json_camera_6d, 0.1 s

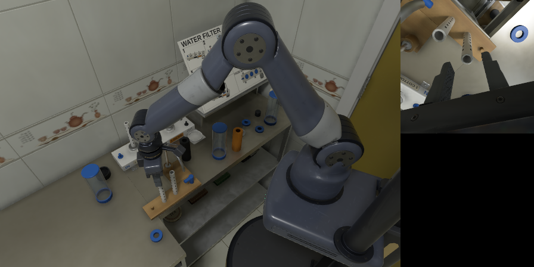R -135 138 821, 3 70 71, 16 70 -70, 42. Base. Camera 1614, -3 -71 -71
{"arm": {"position": [-0.135, 0.138, 0.821], "rotation": [0.987, -0.134, 0.092, 0.160, 0.699, -0.697], "gripper": 0.042}, "base": [0.000, 0.000, 0.000]}

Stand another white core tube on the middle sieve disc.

{"arm": {"position": [-0.135, 0.152, 0.835], "rotation": [0.986, -0.138, 0.094, 0.164, 0.698, -0.697], "gripper": 0.042}, "base": [0.000, 0.000, 0.000]}
